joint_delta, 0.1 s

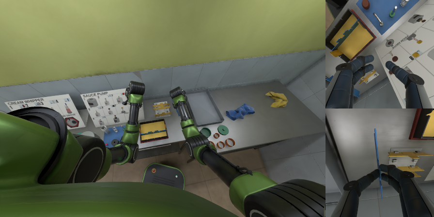R joints -27 28 71 -32 -87 -91, 635 14 106, 10 20 -98, -50 85 12, 0, tips 0 -6 144, 12 7 146, -12 7 146. L joints 4 8 119 -36 -104 -134, 496 309 219, -1 0 -100, 40 92 -1, 26, tips 0 22 145, 12 -21 146, -12 -21 146. Torso joints 728. Base. Camera 102 17 880, 53 12 -84, 22 -98 0

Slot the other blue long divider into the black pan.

R469442613548535341501t500523485i500480489m500480489 L508512493492494504501t500500500i500500500m500500500 B500500500
